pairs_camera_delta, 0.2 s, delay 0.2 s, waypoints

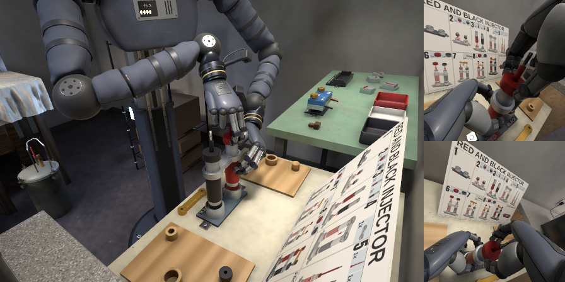R 48 -14 613, 6 88 47, 34 42 -84, 36, tips 15 21 124, 24 73 125, 6 73 125, -10 43 56, -22 42 51. L 57 65 655, -64 76 -12, -57 -36 74, 30, tips 16 -23 124, 25 -68 126, 7 -69 125, -10 -43 56, -22 -41 51. Base. Camera 475, -6 -88 -47

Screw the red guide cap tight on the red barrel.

R: position x=+0 y=+1 z=-1 rotation rx=-2.2 ry=-37.9 rz=-20.2 grip=+10 thumb thumb_x=-1 thumb_y=-6 thumb_z=+0 index index_x=-1 index_y=+4 index_z=+0 middle middle_x=+0 middle_y=+4 middle_z=+0 ring ring_x=+0 ring_y=-1 ring_z=+2 little little_x=+0 little_y=+0 little_z=+2 | L: position x=+0 y=+2 z=+2 rotation rx=+0.0 ry=+0.1 rz=+0.3 grip=-15 thumb thumb_x=+1 thumb_y=-25 thumb_z=-8 index index_x=-3 index_y=+15 index_z=-5 middle middle_x=-1 middle_y=+14 middle_z=-5 ring ring_x=+0 ring_y=+0 ring_z=+0 little little_x=+1 little_y=+1 little_z=+0 | base forward=+0 left=+0 turn_left=+0.0
